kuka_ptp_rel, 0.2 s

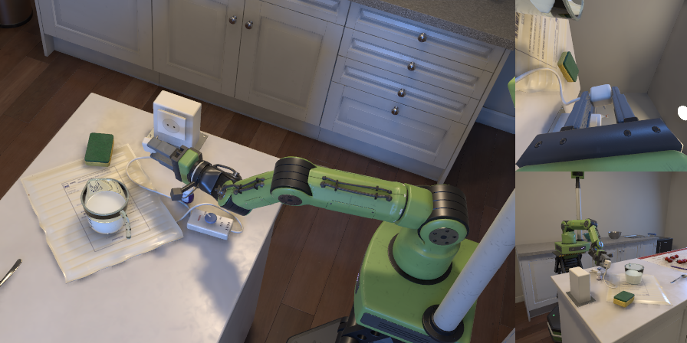R joints -14 80 -16 72 34 -49 123, 716 -40 141, 98 -21 -3, 7 18 98, 39. Torso joints 334. Camera 206 953 1368, 15 -64 -75, -93 -35 11

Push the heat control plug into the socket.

PTP_REL {A1 4.32, A2 4.80, A3 0.78, A4 -7.02, A5 0.37, A6 1.02, A7 4.64}
GRIP(29.3)
SET_torso({t1 2.7})
